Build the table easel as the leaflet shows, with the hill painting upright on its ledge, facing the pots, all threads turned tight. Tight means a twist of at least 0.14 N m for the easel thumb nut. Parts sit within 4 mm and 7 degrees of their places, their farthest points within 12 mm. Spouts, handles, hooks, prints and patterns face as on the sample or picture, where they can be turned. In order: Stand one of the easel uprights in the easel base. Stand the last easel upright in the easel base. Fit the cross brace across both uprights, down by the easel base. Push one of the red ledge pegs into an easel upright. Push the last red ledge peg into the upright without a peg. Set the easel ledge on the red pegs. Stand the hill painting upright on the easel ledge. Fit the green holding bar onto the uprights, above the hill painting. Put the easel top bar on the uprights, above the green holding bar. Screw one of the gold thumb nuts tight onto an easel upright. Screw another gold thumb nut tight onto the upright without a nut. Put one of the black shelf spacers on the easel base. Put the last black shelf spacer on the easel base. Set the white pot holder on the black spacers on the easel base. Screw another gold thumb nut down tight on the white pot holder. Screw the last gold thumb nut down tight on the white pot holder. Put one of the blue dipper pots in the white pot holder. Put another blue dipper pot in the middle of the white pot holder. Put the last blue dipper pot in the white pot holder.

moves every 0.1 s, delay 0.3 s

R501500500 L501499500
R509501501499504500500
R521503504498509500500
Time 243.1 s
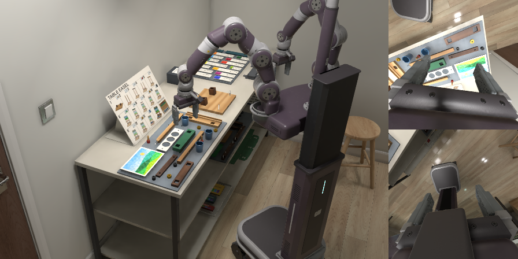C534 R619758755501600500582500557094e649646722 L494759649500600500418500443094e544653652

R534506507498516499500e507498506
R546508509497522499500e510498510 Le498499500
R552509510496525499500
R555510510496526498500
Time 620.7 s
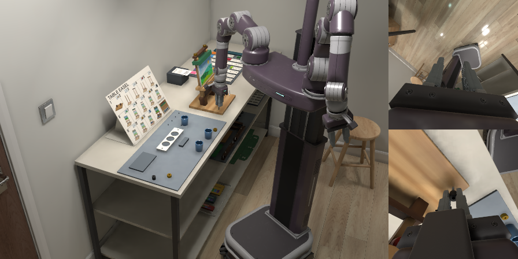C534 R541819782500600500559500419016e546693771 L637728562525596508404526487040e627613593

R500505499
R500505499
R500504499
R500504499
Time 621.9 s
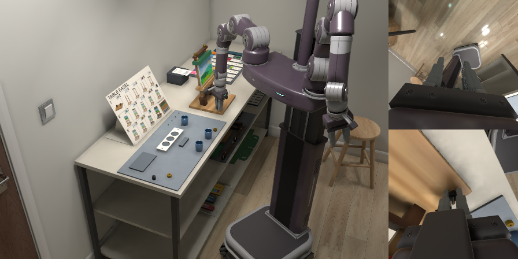C534 R541826782500600500559500419016e546700770 L638728561525596508404526487040e627613593

hold
hold
R500499499500500500516
hold
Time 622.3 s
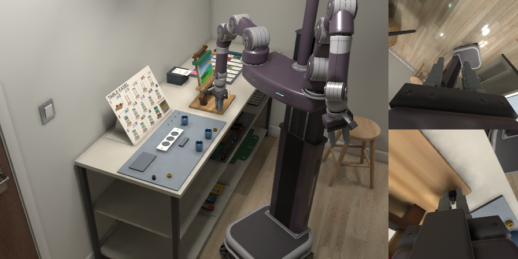C534 R541826782500600500559500419016e546699770 L637727562525596508404526487040e627613593

hold
hold
hold
R500493500
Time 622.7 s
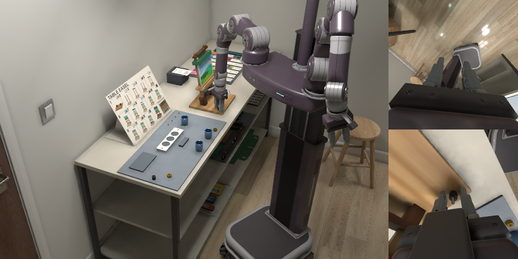C534 R541826782500600500559500419032e546699770 L637728562525596508404526487040e627613593

R500485500
R500480500
R501479499
R501481498
R500485499
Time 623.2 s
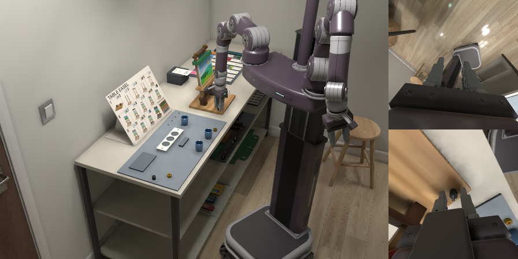C534 R541822782500600500559500419032e546694770 L637728562525596508404526487040e627613593

R500491499
hold
hold
hold
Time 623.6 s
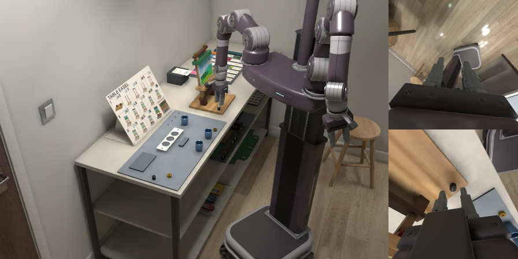C534 R541814782500600500559500419032e546688771 L637728562525596508404526487040e627613593

B503501500
B512506500
R499499499 B524514499
B537520498
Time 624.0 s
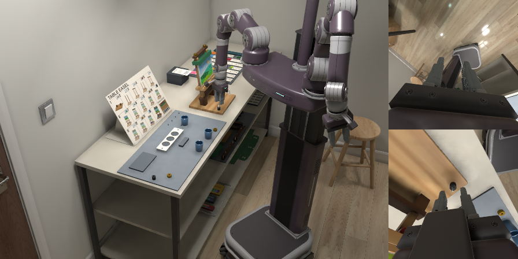C534 R541814782500600500559500419032e546688771 L637727562525596508404526487040e627613593

B546525498
B550527498
B550527498
B545524498
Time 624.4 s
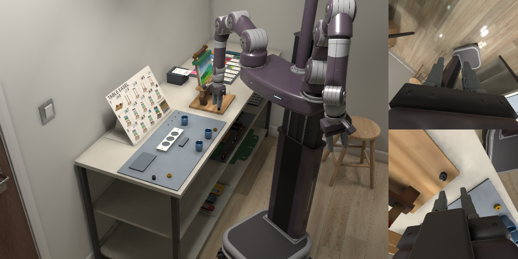C534 R534814768500600500559500419032e539687756 L630727547525596507404526488040e620613577

R502501503 B535519498
B523512499
B510505500
hold
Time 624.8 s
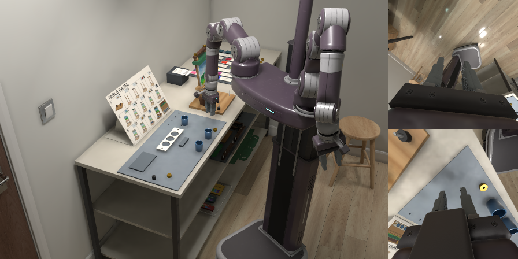C534 R525814747500600500558500419032e530688737 L619728525526596508404527488040e610613558

hold
R495498491500496500528 B501500500
R487495477500492500500
R480492465500488500500e474490494
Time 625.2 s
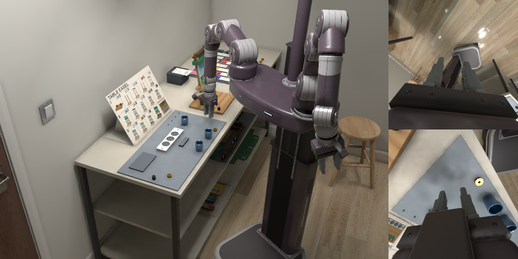C534 R525814746500600500558500419032e529688734 L619727524525596507404526488040e609613556

R475490458500485500500
R475491456500483500500
R475492456500483500500
R475492456500483500500
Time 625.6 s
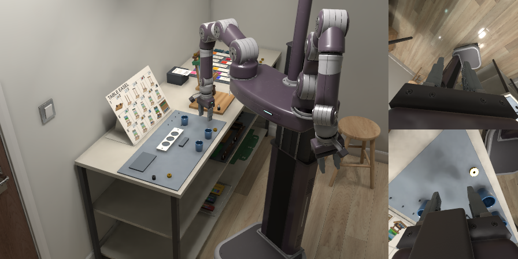C534 R517811733500600500571500430060e519684730 L618728523526596508404526488040e608612555

R474493454499482501500
R474495453499482501500
R473496453499482500500
R474497455500483500500
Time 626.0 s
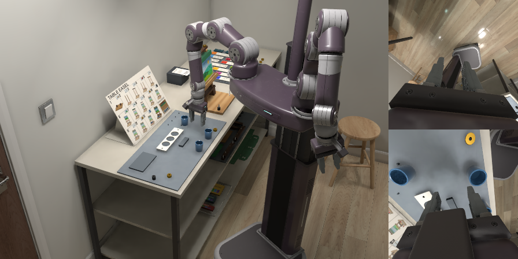C534 R506808714500600500587500450060e503681717 L618727524526596507404526488040e608612555

R475497457500484501500
R480498464499486501500
R485499473499489501500
R490500482499493501500
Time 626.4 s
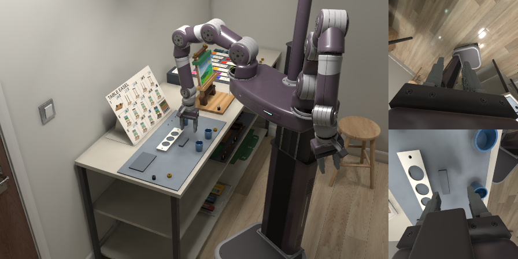C534 R495807695500600501596500474060e490680697 L618728524526596507404526488040e608612555

R492500486499495500500
R490500482499493500500
R485501474499490500500
R480502465500486500500
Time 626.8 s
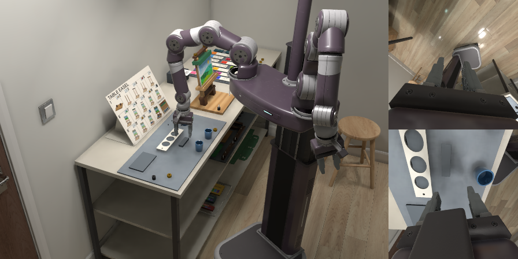C534 R490807686500600500599500486060e485680687 L618728523526596507404526488040e608612555

R476502458500484501500
R474503455499483501500
R475505454499482500500
R475506456500482500500
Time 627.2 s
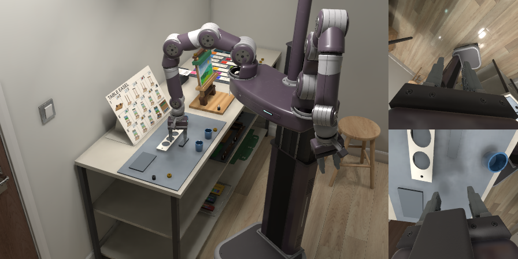C534 R482808672500600501600500505060e482680671 L618728524526596507404526488040e608612555

R475507456500483501500
R476507456500483501500
R477508456499483500500
R477509457499483500500
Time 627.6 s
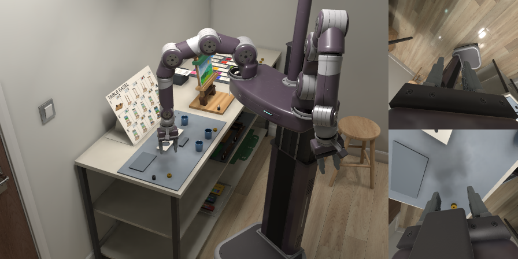C534 R471811652500600500595500531060e481684654 L618728523526596507404526488040e608612555

R478509460499484501500
R482507470499488501500
R488504480499492500500
R494502490
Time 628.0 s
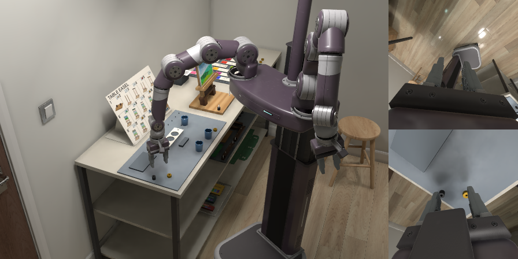C534 R461815634500600501585500553060e483692641 L618728523526596507404526488040e609612555

hold
hold
hold
hold
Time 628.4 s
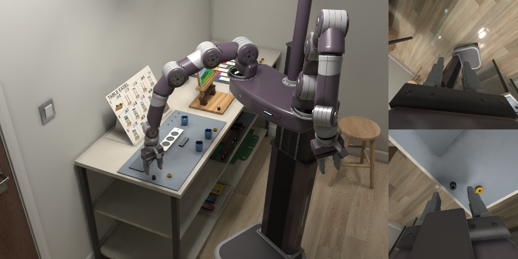C534 R458817628500600500581500559060e484695638 L618728523526596508404526488040e609612555

hold
R501499502
hold
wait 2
R501505500500499501474
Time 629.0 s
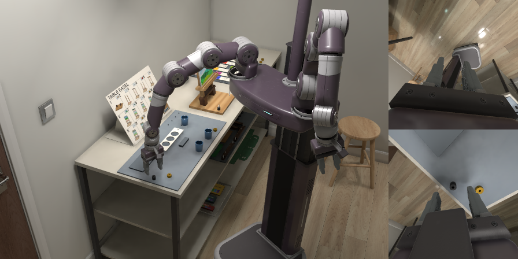C534 R458817629500600500581500559060e484695638 L618728523526596508404526488040e609612555

R501510500
R501512499
R500512499
R500512500
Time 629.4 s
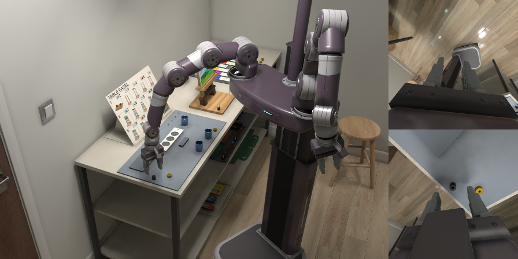C534 R458818629500600500580500560039e484697638 L618728523526596508404526488040e609612555

R501512501
R501511501
R500510500
R500506500
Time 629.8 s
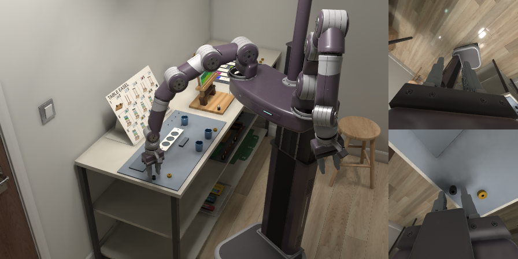C534 R458824628500600500580500560034e486704639 L618728523526596508404526488040e609612555

hold
hold
R501499501500500500466
hold
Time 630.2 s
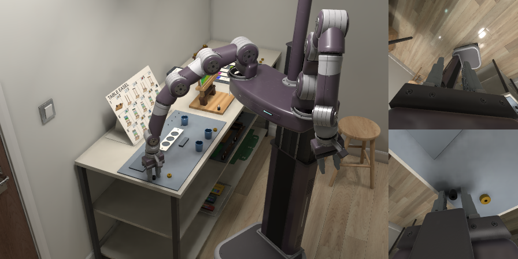C534 R458828628500600500580500560034e487707639 L618728523526596508404526488040e609612555

hold
hold
R501498500
R501492500
